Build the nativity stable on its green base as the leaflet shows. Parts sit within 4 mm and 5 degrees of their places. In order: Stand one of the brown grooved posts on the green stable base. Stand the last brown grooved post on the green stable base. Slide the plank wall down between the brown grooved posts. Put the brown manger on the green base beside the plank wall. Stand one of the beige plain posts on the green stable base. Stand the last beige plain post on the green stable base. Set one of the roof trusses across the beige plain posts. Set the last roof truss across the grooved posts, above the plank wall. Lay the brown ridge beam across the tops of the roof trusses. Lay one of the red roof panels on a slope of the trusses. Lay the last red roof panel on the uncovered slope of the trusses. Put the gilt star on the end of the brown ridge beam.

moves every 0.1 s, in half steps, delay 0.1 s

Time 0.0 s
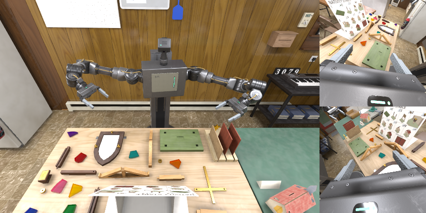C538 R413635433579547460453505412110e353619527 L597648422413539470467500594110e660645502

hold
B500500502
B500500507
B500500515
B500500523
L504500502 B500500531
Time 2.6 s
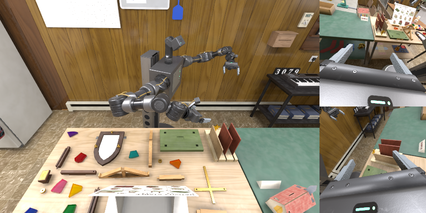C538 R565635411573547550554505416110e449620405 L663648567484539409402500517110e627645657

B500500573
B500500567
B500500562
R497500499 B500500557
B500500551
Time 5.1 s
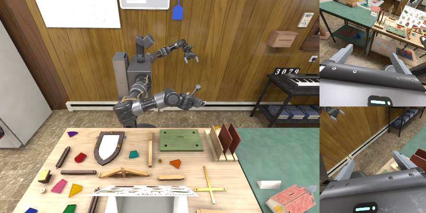C538 R557635443547547575583504445110e458619392 L585648625522539411403500476110e512645696

B499500493
B501500483
B500500471
R494500497 L497496494 B500500460
R493498495 B500500450
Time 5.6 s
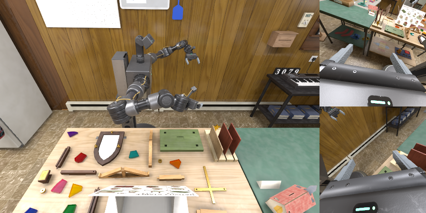C538 R552635437551547572580505440110e452619392 L590648618517539410402500482110e518645693

B500500441
R501500498 B500500433
B500500427
L499500498 B500500422
B500500420
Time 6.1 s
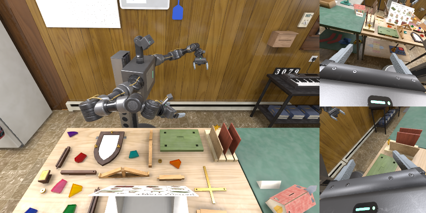C538 R518635414568547556562505422110e408619397 L603648578493539408400500508110e555645668

R498500501 L499500498 B500500418
B500500418
B500500419
B500500423
B500500429
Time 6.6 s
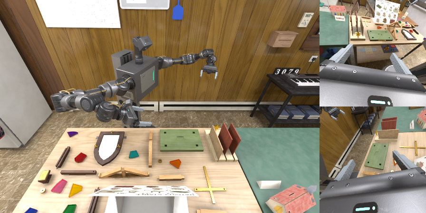C538 R476635399582547534536505407110e366619416 L604648532467539414407500536110e585645632

B500500434
B500500443
R501500501 L500500503 B500500451
B500500462
R503500500 L502500504 B500500472
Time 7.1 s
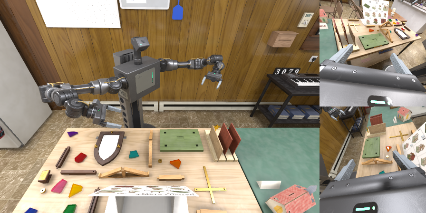C538 R446635397587547517517505402110e341619435 L598648501450539423416500554110e599645604

B500500485
R504498501 L504500505
hold
hold
hold
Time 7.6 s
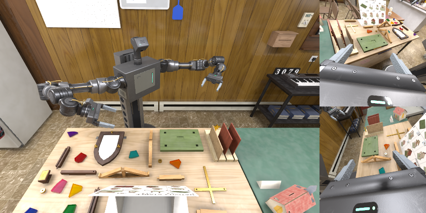C538 R443635397587547515515505401110e339619437 L597648498448539424417500556110e600645600

hold
E495500
E474500
E442500
E409500
E387500
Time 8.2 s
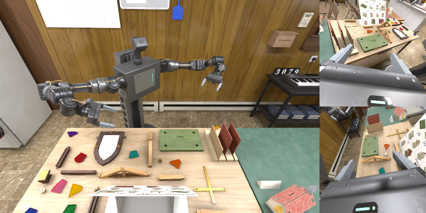C538 R443635397587547515515505401110e339619437 L597648498448539424417500556110e600645600

E384500
E400500
E433500
hold
hold
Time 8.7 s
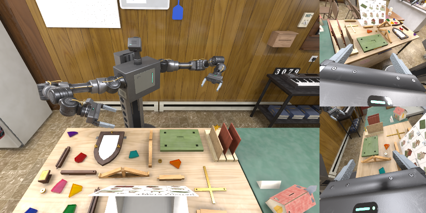C538 R443635397587547515515505401110e339619437 L597648498448539424417500556110e600645600

hold
hold
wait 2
R486498497508508508460
R468498494515516517460
R447502489524524527460
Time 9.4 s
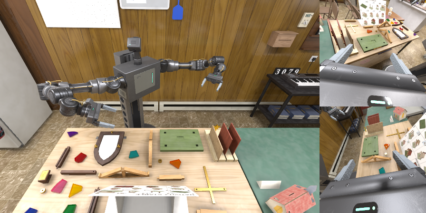C538 R442635397587548515513506401109e339619437 L597648498448539424417500556110e600645600

R435506488528528530460
R427516486530530532467
R421524485530530534500
R417536485530528534500
R411544483530530536500
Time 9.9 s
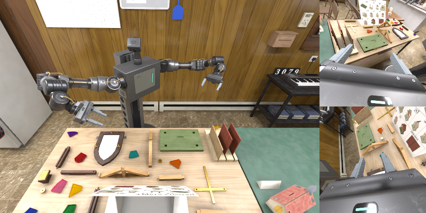C538 R426637394575565509486529405047e338606444 L597648498448539424417500556110e600645600

R407554483528530536500
R403560482528530536500
R401568482528530536500
R399572482528530536500
R397578484526530537500
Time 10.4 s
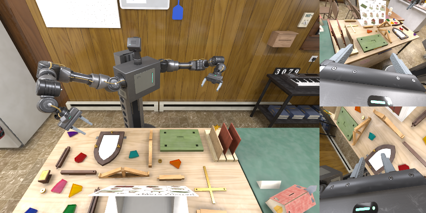C538 R401652389553584511450542424047e346590446 L597648498448539424417500556110e600645600

R395584484526530537500
R397586484524530537500
R397590484524530539500
R401592484524532539500
R403592484524532539500
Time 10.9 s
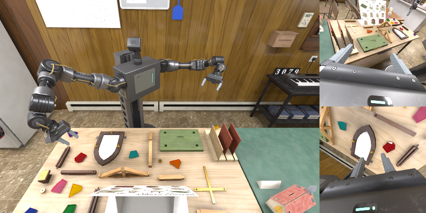C538 R376673385530593520421536450047e356590434 L597648498448539424417500556110e600645600

R407592485524532537500
R413590487522532537500
R421588490520534537500
R428586494520532537500
R440580497518530531500
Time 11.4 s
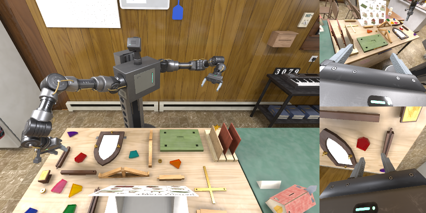C538 R354694382508594534403515481047e367604416 L597648498448539424417500556110e600645600

R454572501515524525500
R470554506509516518500
R484532507505508510500
R494514504500504504500
hold
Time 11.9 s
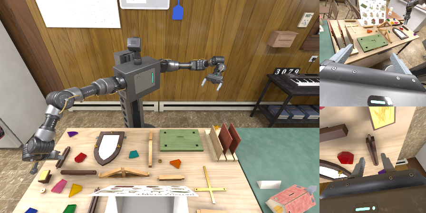C538 R346707382499591542400500496047e372615409 L597648498448539424417500556110e600645600

hold
hold
R500500500500500500490
R498504502
R500506502500502500500
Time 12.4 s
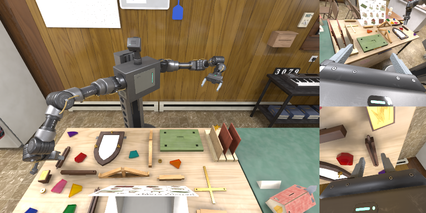C538 R346708383499591542400500497047e371616409 L597648498448539424417500556110e600645600

R500508502
R500508502500502500500
R498510502500502500500
R498510502
R498510504500502500500
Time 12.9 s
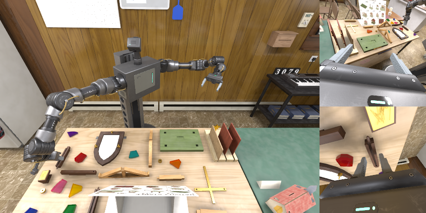C538 R346710383499591542400500499037e371617409 L597648498448539424417500556110e600645600

R500510504
R500510506
R500510504
R500510506
R500510506
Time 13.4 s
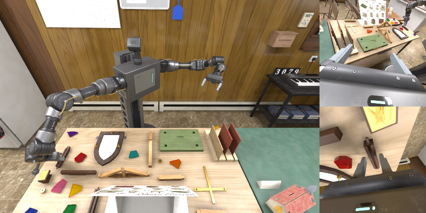C538 R345712384500591542400500499037e369618410 L597648498448539424417500556110e600645600

R500510506
R500510504
R500510504
R500510504
R498510506
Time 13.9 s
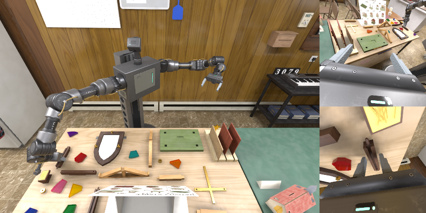C538 R346715385500591542400500499037e368619410 L597648498448539424417500556110e600645600

R498510506
R500510506
R500508504
R500506504
R500504502
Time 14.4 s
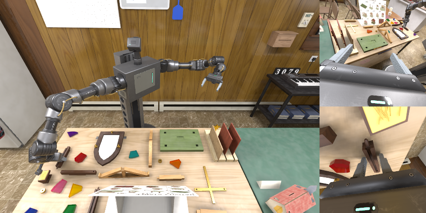C538 R345717387500591542400500499037e367620411 L597648498448539424417500556110e600645600

hold
hold
hold
R500500500500500500463
hold
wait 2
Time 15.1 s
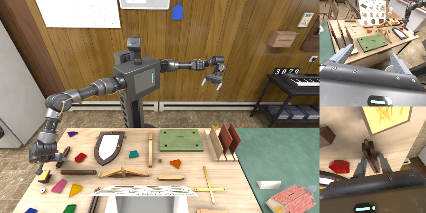C538 R346718387500591542400500499025e367621411 L597648498448539424417500556110e600645600

hold
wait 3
R500480500
R500460500500500498500
R506440500496496496500
R516432501494492492500
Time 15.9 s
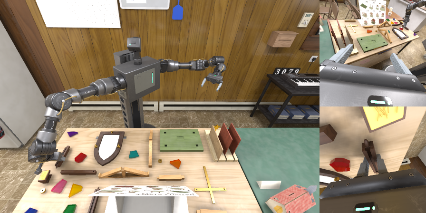C538 R346713387500591542400501499023e366616412 L597648498448539424417500556110e600645600

R534432498487486483500
R550438499483480475500
R568444500476476467500
R584446501472472464500
R600448504468470462500
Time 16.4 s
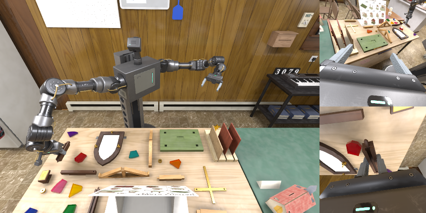C538 R357698386512595529403517483023e355602426 L597648498448539424417500556110e600645600

R609450508468470462500
R619452509468470462500
R627452511466470462500
R633456514466470462500
R639456518466470462500
